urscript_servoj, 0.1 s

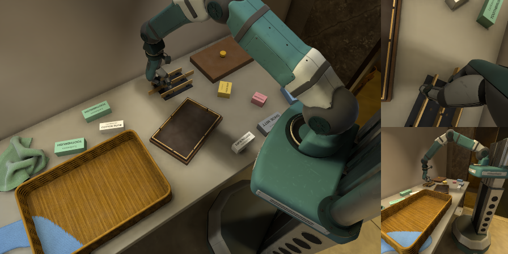R joints 8 59 75 45 -57, 614 -93 888, -39 -46 -80, 53 60 -60, 0, tips 52 43 119, 20 46 120, 5 40 64. Torso joints 722. Base. Camera 125 486 1704, 30 -46 -84, -84 -55 0
servoj([0.1311, 1.0355, 1.3152, 0.7797, -0.9884])
rq_move(255)
set_thumb([0.052, 0.043, 0.119])
set_index([0.020, 0.046, 0.120])
set_middle([0.005, 0.040, 0.064])
set_torso([0.722])
set_base([0.000, 0.000, 0.0000])

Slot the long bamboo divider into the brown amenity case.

servoj([0.1520, 1.1323, 1.1338, 0.8780, -1.0908])
set_thumb([0.051, 0.044, 0.119])
set_base([0.000, 0.000, -0.0004])
